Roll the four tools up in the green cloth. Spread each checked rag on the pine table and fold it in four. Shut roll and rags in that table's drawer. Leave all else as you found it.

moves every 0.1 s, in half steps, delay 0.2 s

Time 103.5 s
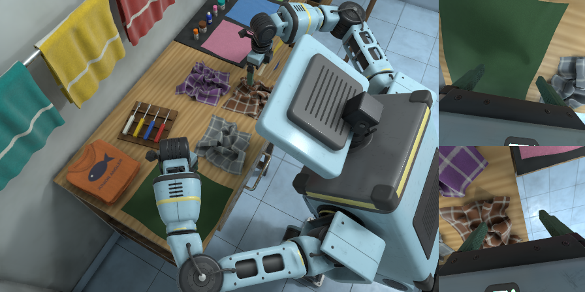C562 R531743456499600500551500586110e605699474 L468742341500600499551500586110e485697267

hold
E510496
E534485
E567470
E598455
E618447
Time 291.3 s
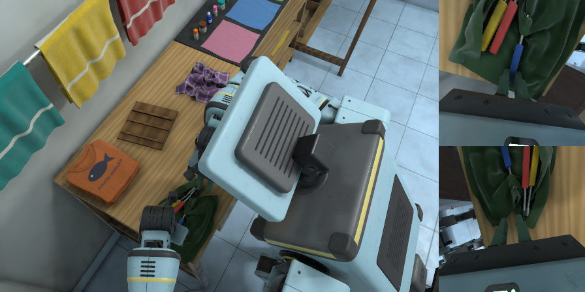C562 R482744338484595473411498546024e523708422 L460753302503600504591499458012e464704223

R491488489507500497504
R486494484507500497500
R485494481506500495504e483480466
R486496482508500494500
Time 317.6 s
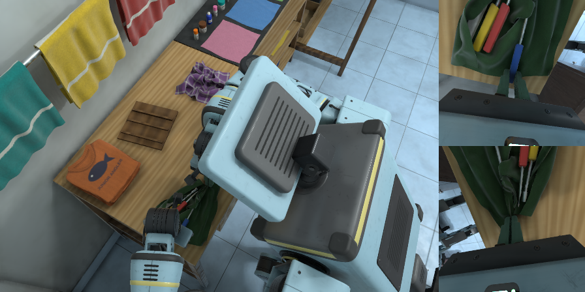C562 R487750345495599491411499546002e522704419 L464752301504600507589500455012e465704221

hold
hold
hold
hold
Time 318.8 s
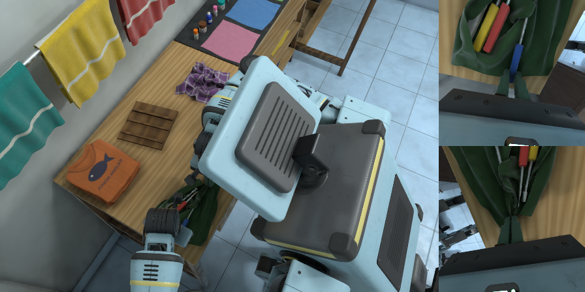C562 R487750345495599491411499546002e522704419 L464752301504600507589500455012e465704221

hold
hold
hold
hold
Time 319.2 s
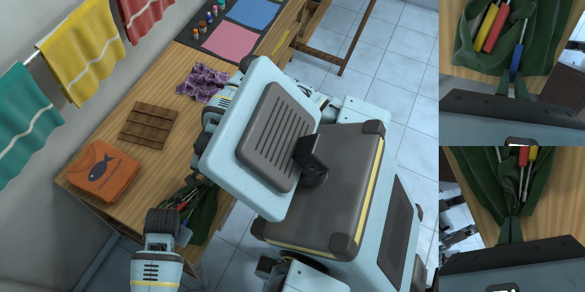C562 R487750345495599491411499546002e522704419 L464752301504600507589500455012e465704221

hold
hold
hold
hold
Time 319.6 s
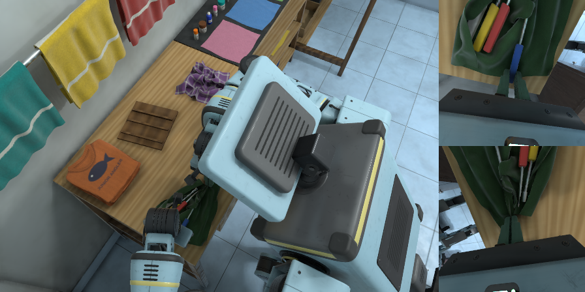C562 R487750345495599491411499546002e522704419 L464752301504600507589500455012e465704221

hold
hold
hold
hold
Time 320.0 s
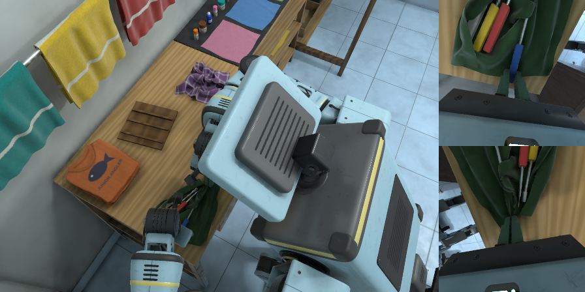C562 R487750345495599491411499546002e522704419 L464752301504600507589500455012e465704221

hold
R507502506
R512502501
R518500496
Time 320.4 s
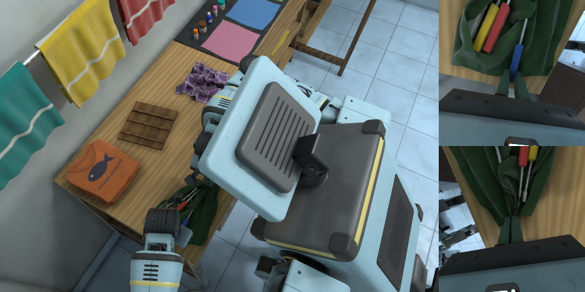C562 R487750344495599491411499546002e521704419 L464752301504600506589500455012e465704221

R519500489
R519500485502500499500
R521500482
R518500481e493488485
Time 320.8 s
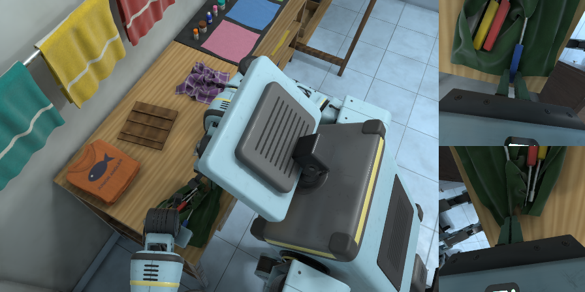C562 R491750342495600492411499546002e520704418 L463752300503600505589499455012e465704221

R515500480e493488484
R513500481
R513502479
R510500478
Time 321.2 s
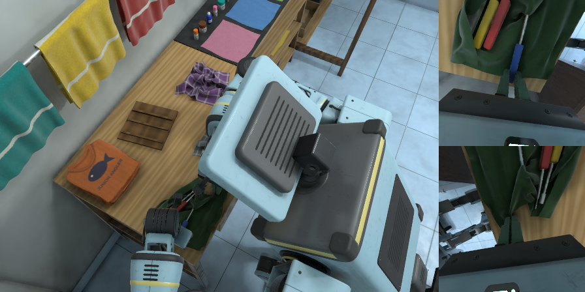C562 R493750338495600493411499546002e519702415 L463752300503600504589499455012e466704221

R510500478
R507500477
R506500473
R503500472
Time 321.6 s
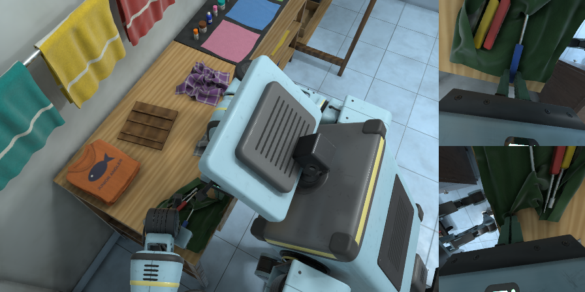C562 R495750333495600493411499546002e517702411 L463752300503600504589499455012e466704221

R503500472
R502500479
R500500485
hold
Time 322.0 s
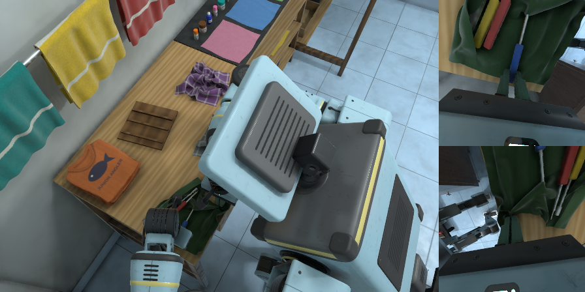C562 R496750328495600493411499546002e515702406 L463752300503600504589499455012e466704221

R501500497
hold
hold
hold
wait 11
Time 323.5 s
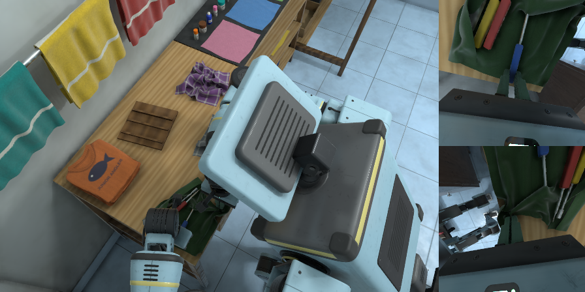C562 R496750327495600493411499546002e514702405 L463752300503600504589499455012e466704221

hold
hold
hold
hold
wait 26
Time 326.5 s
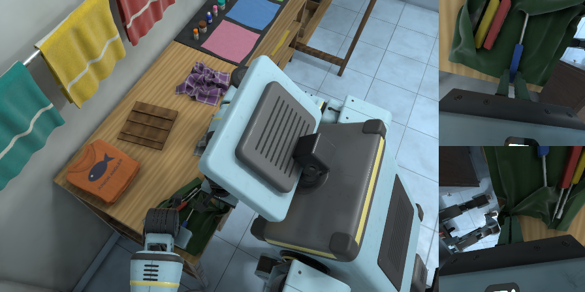C562 R496750327495600493411499546002e514702405 L463752300503600504589499455012e466704221

hold
hold
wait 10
R502500505
R503500512
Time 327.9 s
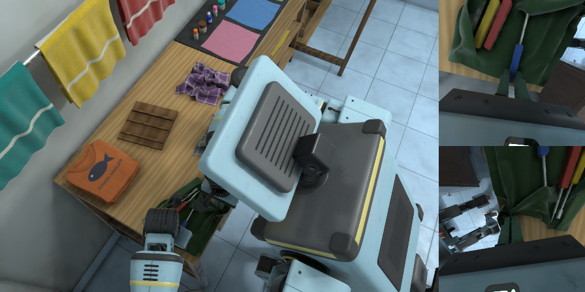C562 R496750327495600493411499546002e514702405 L463752300503600504589499455012e466704221

R503500523
R505500531
R507500534
R507500536
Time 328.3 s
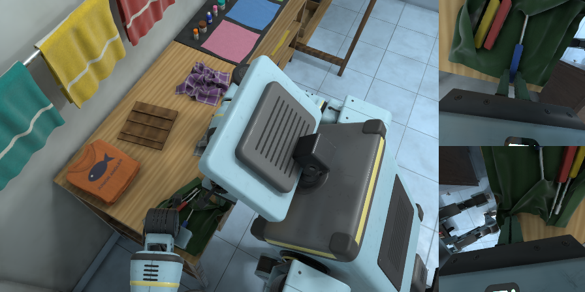C562 R496750331495600493411499546002e516702410 L463752300503600504589499455012e466704221

R509500535
R508500534
R505500526 L499500498
R504500518
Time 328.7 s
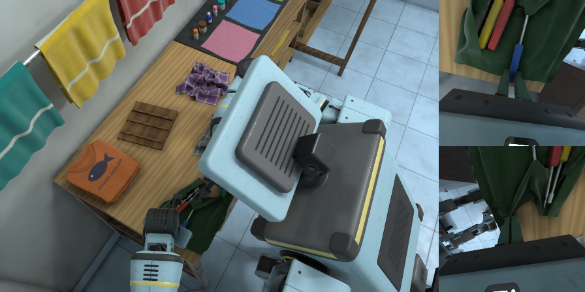C562 R498750339495600492411499546002e520703417 L463752300503600504589499455012e466704221

hold
R501500502
hold
hold
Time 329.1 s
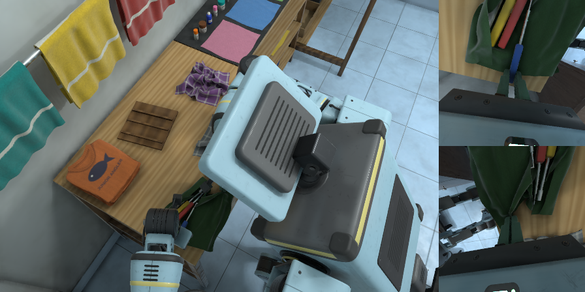C562 R498750341495600493411499546002e521704418 L463752300503600504590500456012e466704221

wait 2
R502500495
R505500487
R508500479e491492484
R510500474e488490479
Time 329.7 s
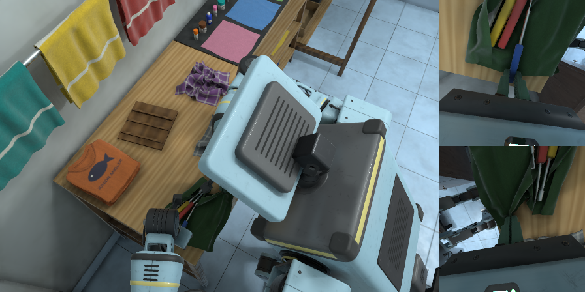C562 R499750339495600493411499546002e520703417 L463752300503600504590500455012e466704221

R511500471e488494477
R511498471
R509500476
R506500484
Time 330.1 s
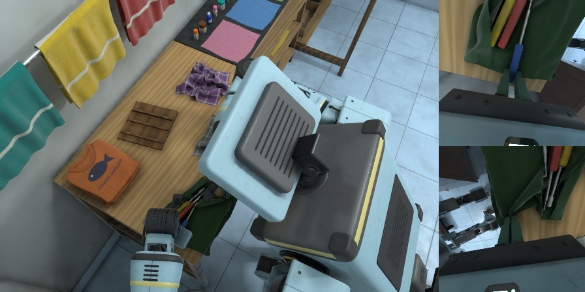C562 R501750333495600493411499546002e518702413 L463752300503600504590500455012e466704221

R503500492
hold
hold
hold
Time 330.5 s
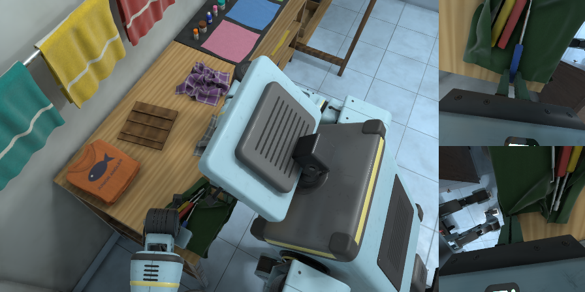C562 R502750331495600493411499546002e517702411 L463752300503600504590499455012e466704221

R496500506 L500494500
R492500512 L500486500
R487502521 L498476501
R482502528 L497470499
R481502530 L497468499
R483502530 L497468499
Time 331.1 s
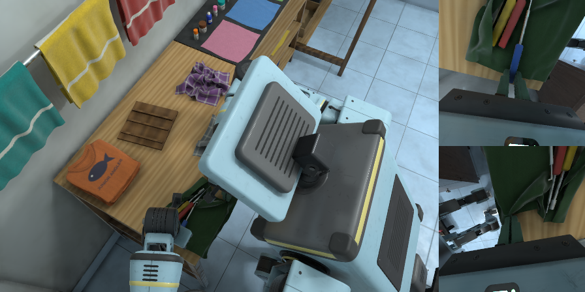C562 R499751335496600493411499546002e519703414 L463747300503600504590500455012e466702221

R486502524 L500474500
R489500516 L500482500
R494500507
hold
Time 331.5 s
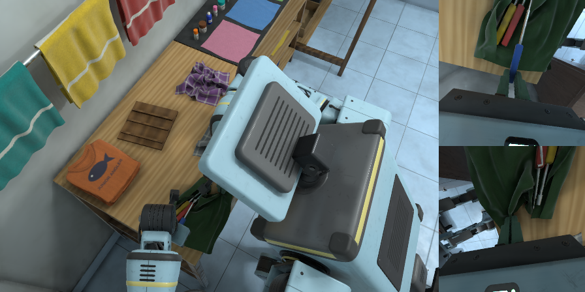C562 R496751340496600493411499546002e521704418 L463742300503600504590500455012e466700222

hold
R500500500500500500520
R500496500500500500523
R500484500
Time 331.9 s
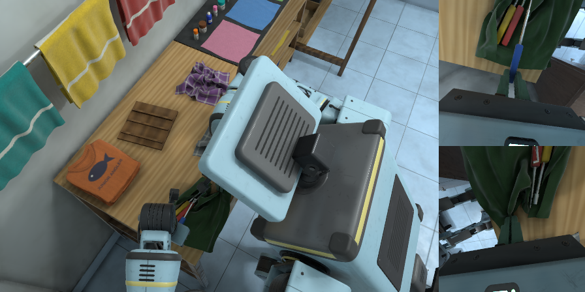C562 R496751341495600493411499546010e521704418 L462741299503600504590500455012e466700222

R501472502500500500503
R502458504
R501448506500500500503e506466499
R501450508
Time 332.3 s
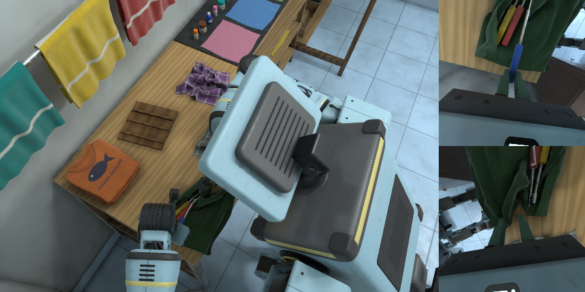C562 R496745341495600493411499546027e521701418 L462741299503600504590499455012e466700222

R502458510
R506470519502500499500
R511480530
R520484546504500498500
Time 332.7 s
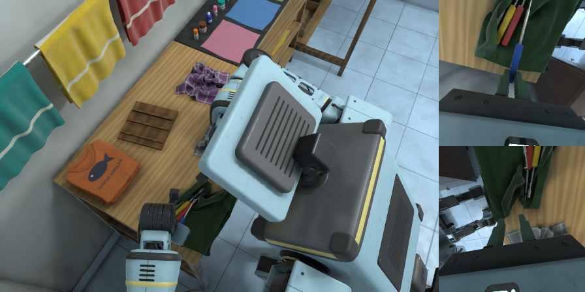C562 R497736344496600493411499546030e523695419 L462741299503600504590500455012e466700222

R526486563
R532486576503500497500
R536488587e559500564
R539490592504500498500e570502565
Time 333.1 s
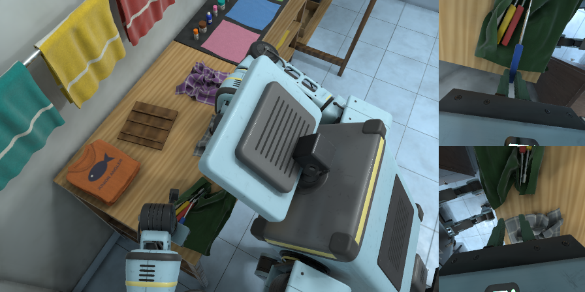C562 R502732357497600495411499546030e531695429 L462741299503600504590500455012e466700222

R541488593504500498500e577506564
R541490591e580510556
R536492587503500497500e576508547
R532494576505500496500e574492537
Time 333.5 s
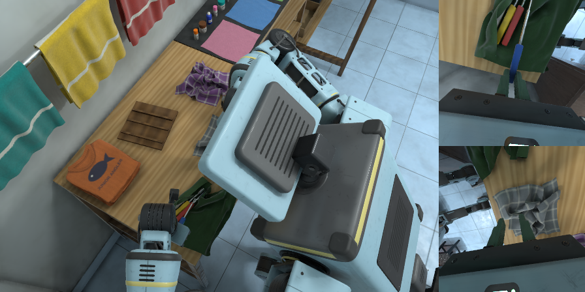C562 R510730374497600497411499546030e548696444 L462741299503600504590500455012e466700222

R527494565e569484528
R521496548504500498500
R513498529504500498500
R506500513
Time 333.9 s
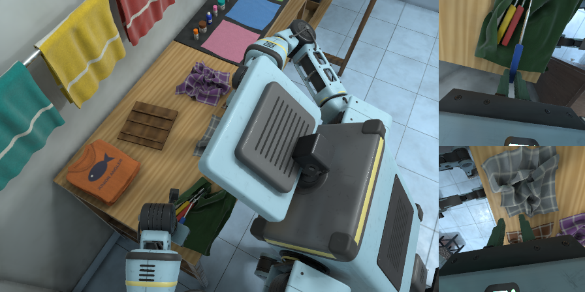C562 R517729391499600499411500546030e562695450 L462741299503600504590500455012e466700222

hold
hold
R500500500
L499498503
L498496510
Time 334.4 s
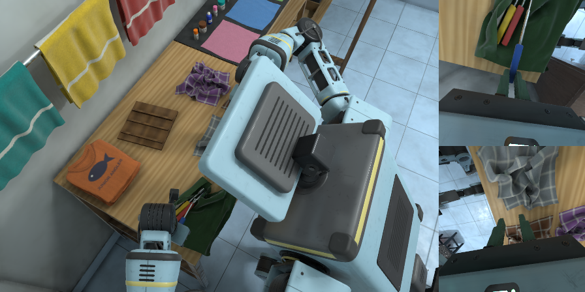C562 R518729393500600500411500546030e564696451 L462741299503600504590500455012e466700222

L497492519
L495486533
L492482545e486480541
L490480557
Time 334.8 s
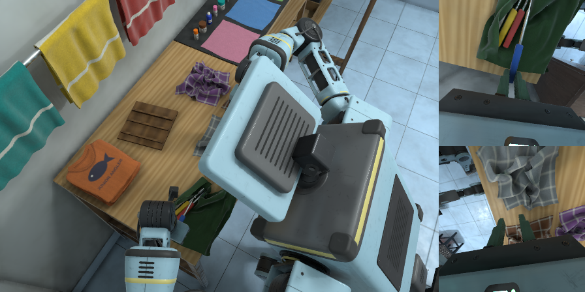C562 R518729393500600500411500546030e564696451 L462740304503600504590499456012e464699226

L492482565
L493486567
L491490568
L492494571
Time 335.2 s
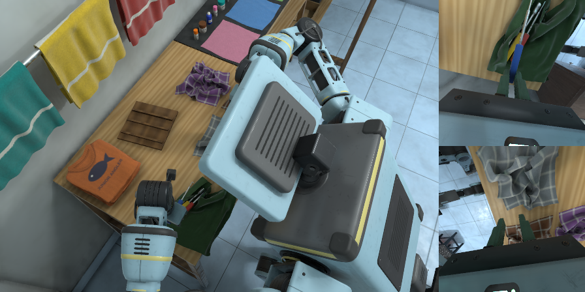C562 R518729393500600500411500546030e564695451 L460736315503600504590499455012e460695239

L493500578e492490576
L492502589e496488585
L493502597e500492594
L494504604503498501500e506494602
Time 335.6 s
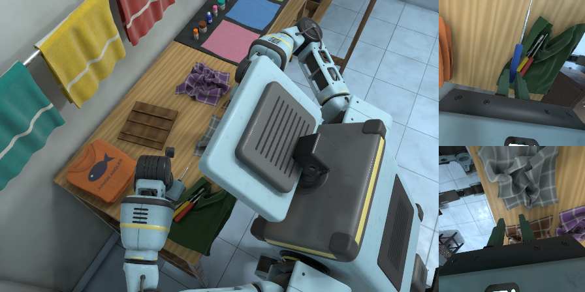C562 R518729393500600500411500546030e564695451 L458735334503600504590499456012e458693257

L495504607
L496504605
L497506602500500500500
L497508591
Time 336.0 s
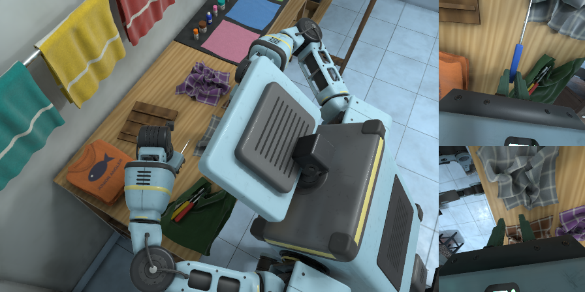C562 R518729393500600500411500546030e564696451 L456736357503600504590499456012e461693279

L498508580
L500508559503498501500
L501508541e521498537
L500514524
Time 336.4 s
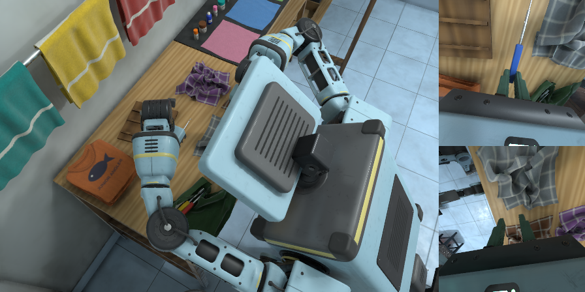C562 R518729393500600500411500546030e564696451 L456738373503600504590499456012e468695297

L502524514
L502538510
L502542510
L501544508
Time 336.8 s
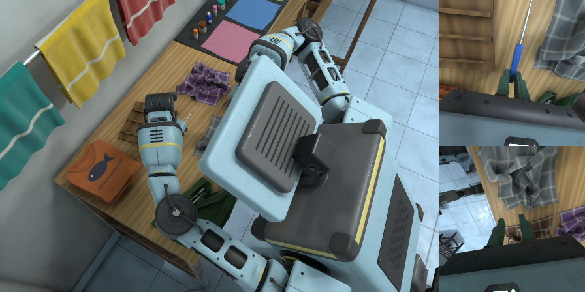C562 R518729393500600500411500546030e564696451 L456742378502600505590500457012e469697301

L502542505
L502534504
L501524502
L500512500
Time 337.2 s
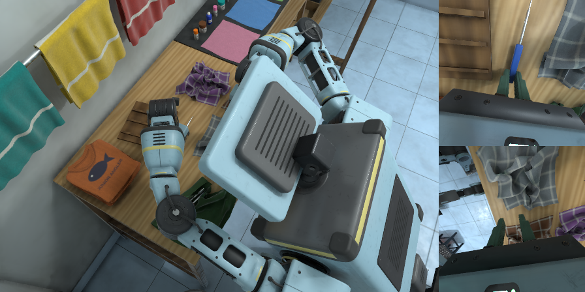C562 R518729393500600500411500546030e564695451 L457751380503600505590500457012e469702302

hold
hold
L500500500500500500516
hold
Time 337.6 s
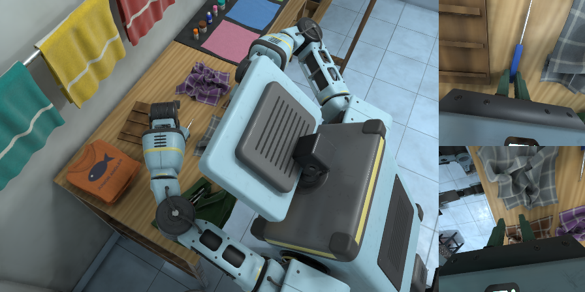C562 R518729393500600500411500546030e564695451 L457754380502600505590500457012e469703302

hold
hold
R500500500500500500497 L500492500
L500480500
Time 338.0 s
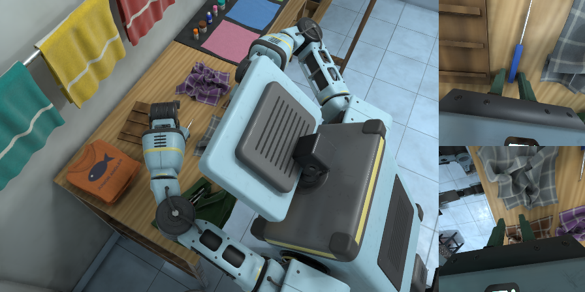C562 R518729393500600500411500546030e564695451 L457754380502600505590500457028e469703302

L500466500
L501452497e505470502
R500500500500500500496 L500450496e505466498
L499458494
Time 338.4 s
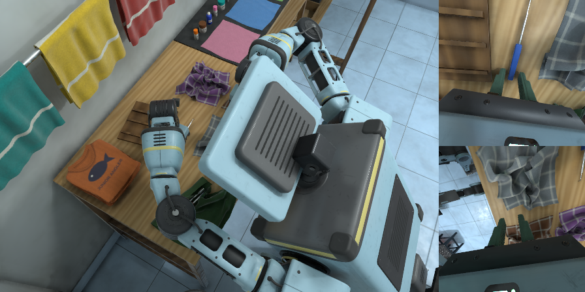C562 R518729393500600500411500546027e564695451 L457748380502600505590500457028e469699302

L500472489499500498497
L498486481498502501500
R500500500500500500497 L499496468498502501497
L498498451498502501500
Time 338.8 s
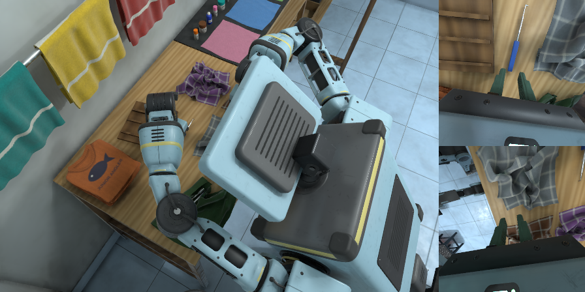C562 R518729393500600500411500546023e564696451 L457740378502600504590500457025e469695300

R496500495500502500500 L496498436498502501497
R492502488500504500500 L497498425
R485506476500504500495 L498498416498502501497e471494415
R475508463500504500500 L496498408e476492408
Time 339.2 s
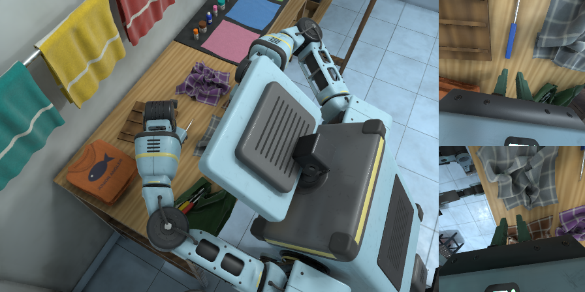C562 R517729392500600500412500547020e562695450 L456740364501600503590500456019e463695286

R466510449500504500500 L495498401497502499497e481496403
R461512436500504500500 L496498397497502499500
R456514430500504500495 L496500397498502501497
R451516423500504500500 L497500400498502501500
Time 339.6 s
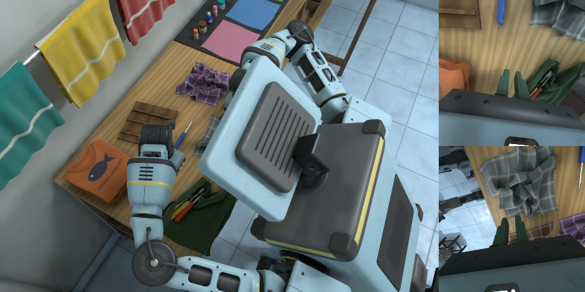C562 R510731381500600500413500550015e550694444 L456739343501600502589500454013e458694265

R450516422500506500500e427488440 L498500407497502499500
R450516422 L497498414497502499500e508504420
R451514423501504502500 L496498423498502501497e512500424
R452514427499504503500 L497500434498502501500e513502440
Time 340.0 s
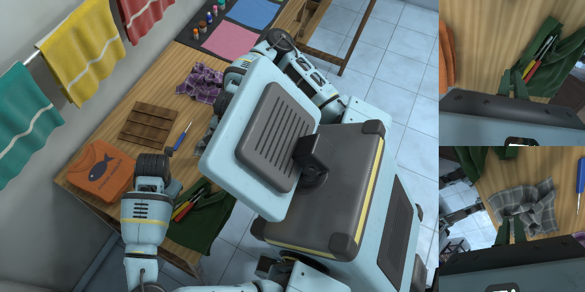C562 R499735364501600500415500553010e534692431 L455739322501600501588500453009e459696246

R458514435498504501496 L498500451498502501495e510504458
R465512446500506500500 L499500468498502501500e508502473
R472508458500506500495 L499498483498502501500
R481506471499504503500 L500500491
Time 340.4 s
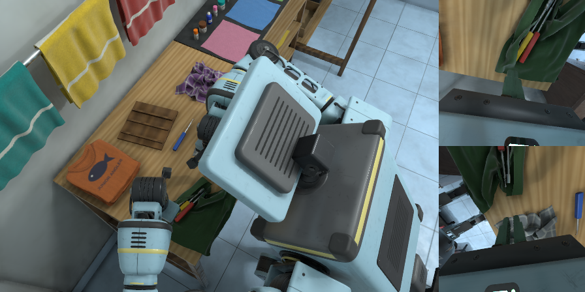C562 R491737351501600500417500556002e523692418 L455739312500600501587501452000e461696235

R489504485
R496500495500502500500
hold
hold
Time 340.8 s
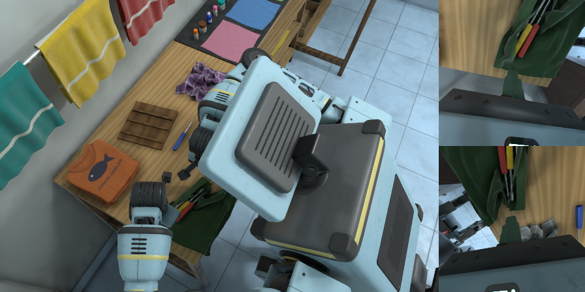C562 R487738346500600500419500558000e521692414 L455739310500600500587500451000e461696234

R502508499 L498508501
R501518497 L498518501
R499528498 L497530499
R498536496 L498538496
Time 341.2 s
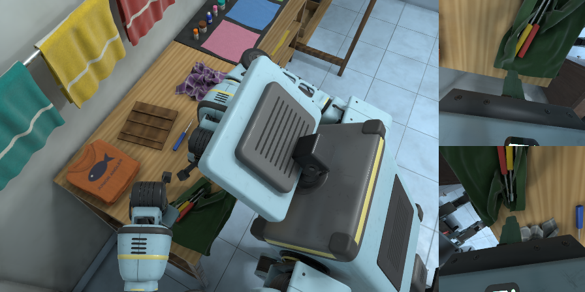C562 R487740346500600500419500558000e521693414 L454741310500600500587500451000e461697234

R500540496 L498544496
R500538496 L497542497
R498530496 L496532500
R499520498 L496522500
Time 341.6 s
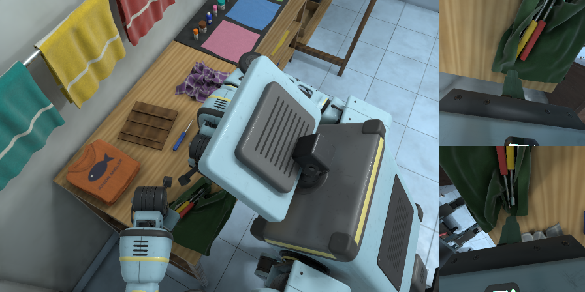C562 R487747345500600500419500558000e519698414 L454749309500600500587500451000e461702233

R495510502 L493512503
R490504507 L488504508
R483502510 L484500509
R478500514 L481500511e497496512
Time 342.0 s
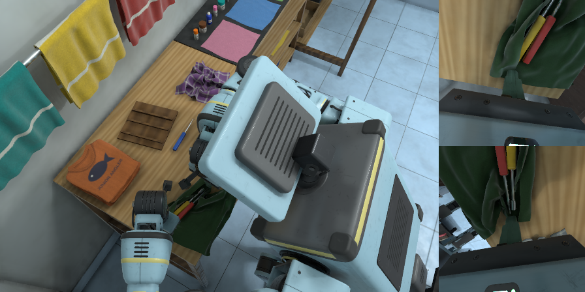C562 R486751345500600500419500558000e519699414 L452753310500600500587500451000e460703234

R476500515500498500500 L478500514e497494512
R476500515 L476500515e496494519
R474502516 L474500516
R471502517500498500500 L472500517
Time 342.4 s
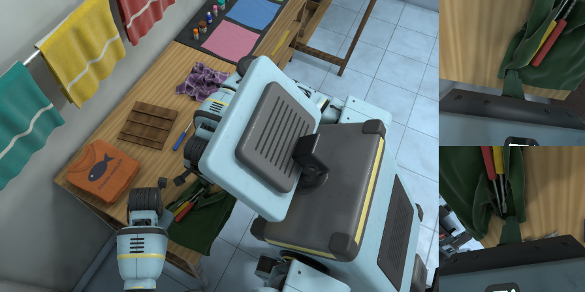C562 R481751348500600500418500558000e519700414 L447753313500600500587500451000e460702237

R467502519 L469502518
R465500520 L467502519500500500500
R465500520501498502500 L469500518
R466502522 L469500518
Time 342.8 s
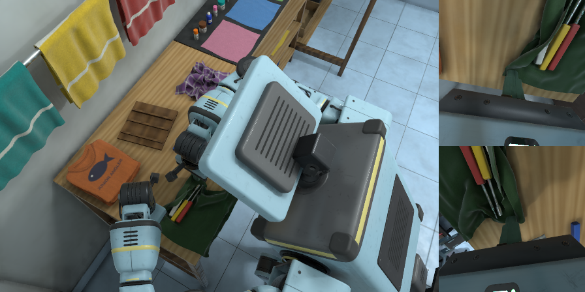C562 R474751352500600500418500557000e519701414 L441753317500600500587500451000e458703242

R466502522500498500500 L469500518
R468502521e498498496 L469502518
R469500518500498500500e498496495 L472500517
R472500517e498498495 L476500515
